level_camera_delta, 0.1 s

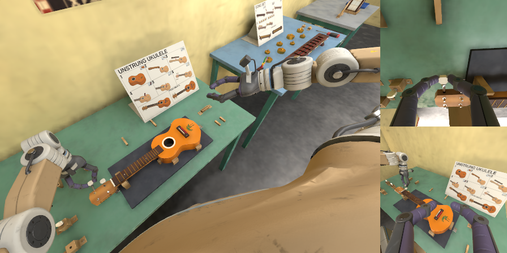R 75 356 404, -84 47 26, 29 0 96, 27, tips 0 -22 146, 0 21 146. L -401 636 181, 18 96 -20, 75 0 66, 14, tips 0 15 146, 0 -16 146. Base. Head -28 54. Camera 686, 0 81 58, 100 0 0

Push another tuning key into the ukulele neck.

R500500500500500500501t500500500i500500500 L502499498500500500486t500487495i500518492
